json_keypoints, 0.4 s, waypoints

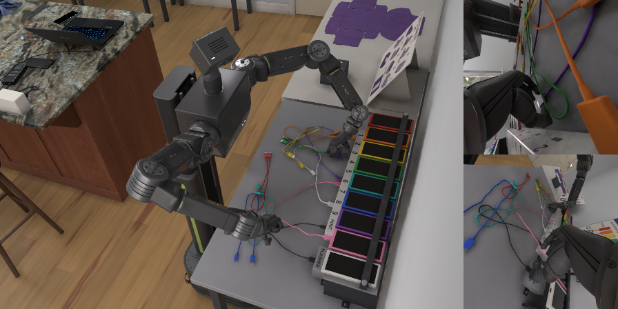R 385 -347 160, 34 0 -94, 0 100 0, 16, tips 14 19 91, 14 59 92, 6 37 62, -8 34 55, -18 33 50. L 469 192 1, 27 -50 -83, 91 41 5, 16, tips 14 -19 90, 14 -59 91, 5 -36 62, -9 -34 56, -18 -32 50. Base. Camera 712 -1091 1370, -35 61 -71, 91 39 -11
{"right": {"points": [344.7, -347.7, 273.0, 385.5, -365.1, 160.0, 385.5, -329.3, 160.2], "thumb": [14.1, 19.4, 90.9], "index": [14.0, 58.8, 91.5], "middle": [5.6, 36.7, 62.2], "ring": [-8.2, 34.1, 55.2], "little": [-18.0, 32.8, 50.0]}, "left": {"points": [436.6, 251.4, 100.3, 485.0, 198.9, 2.2, 452.4, 184.4, 0.4], "thumb": [14.1, -19.4, 90.4], "index": [14.0, -58.9, 91.2], "middle": [5.5, -36.5, 62.3], "ring": [-8.6, -33.7, 55.7], "little": [-17.9, -32.4, 50.0]}, "base": [0.0, 0.0, 0.000]}

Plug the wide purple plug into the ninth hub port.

{"right": {"points": [344.1, -347.4, 273.3, 384.9, -364.9, 160.4, 384.9, -328.8, 160.5], "thumb": [14.2, 19.3, 90.9], "index": [13.7, 58.8, 91.5], "middle": [5.6, 36.7, 62.3], "little": [-17.8, 32.9, 50.1]}, "left": {"points": [435.0, 250.8, 97.8, 483.7, 198.7, -0.3, 451.3, 184.2, -2.3], "thumb": [14.1, -20.5, 90.4], "index": [14.1, -57.3, 91.5], "middle": [4.7, -36.4, 62.9], "ring": [-8.6, -34.2, 55.9], "little": [-17.7, -32.4, 50.0]}}
